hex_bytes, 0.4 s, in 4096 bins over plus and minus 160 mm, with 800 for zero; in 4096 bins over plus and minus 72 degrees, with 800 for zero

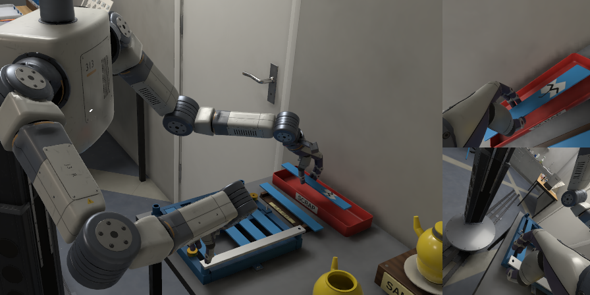R -10 780 949, 1 100 0, -53 1 85, 40, tips 15 19 124, 24 74 126, 6 75 126, -10 40 66, -22 39 60. L 311 821 1374, 0 100 -1, -82 -1 -57, 26, tips 16 -27 124, 24 -68 125, 6 -68 125, -10 -43 56, -22 -41 51. Base. Camera 1663, 2 47 88, 100 -5 0

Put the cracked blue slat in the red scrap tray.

8008008008008008009448008008008008008008008008008008008008008008008447598548007F97FDE0A800800800800800800800800800800800800800800800800800800
